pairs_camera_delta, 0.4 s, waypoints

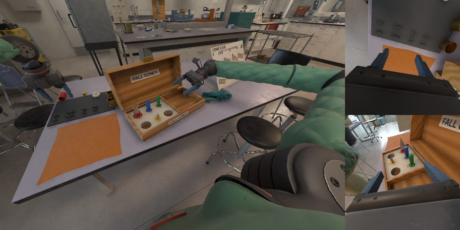R 41 -149 632, -83 55 -6, -45 -61 65, 110. L -538 -85 553, -3 68 73, 89 -32 34, 71. Base. Head -29 43. Camera 465, 0 -73 -68

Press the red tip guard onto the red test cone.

R: position x=+0 y=+0 z=+0 | L: position x=-106 y=-31 z=+55 rotation rx=-3.7 ry=+1.6 rz=-0.7 | base forward=+0 left=+0 turn_left=+0.0
